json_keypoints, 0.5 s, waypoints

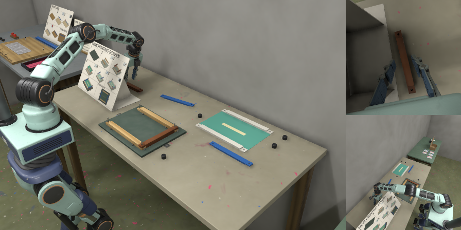R 664 295 68, -1 38 -93, 100 3 0, 50. Base. Camera -310 -1213 879, 56 65 -52, 74 -67 -4
{"arm": {"points": [664.9, 250.0, 178.9, 629.0, 294.1, 67.6, 699.0, 296.1, 67.8]}, "base": [0.0, 0.0, 0.000]}

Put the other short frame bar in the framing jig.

{"arm": {"points": [667.4, 257.1, 139.1, 631.7, 300.9, 27.5, 701.7, 302.1, 27.6]}, "base": [0.0, -0.1, 0.000]}
